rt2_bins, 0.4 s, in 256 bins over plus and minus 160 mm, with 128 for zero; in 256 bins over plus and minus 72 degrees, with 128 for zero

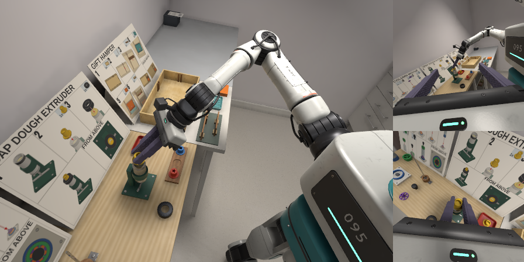R 534 -327 180, 66 10 -75, 14 -99 0, 23. L 347 101 348, 22 -97 -7, -97 -21 -10, 128. Base. Camera 497 73 721, -21 -65 -73, -98 19 12

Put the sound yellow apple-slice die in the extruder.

0 128 128 127 128 128 128 252 128 128 128 128 128 128 0 128 128 128
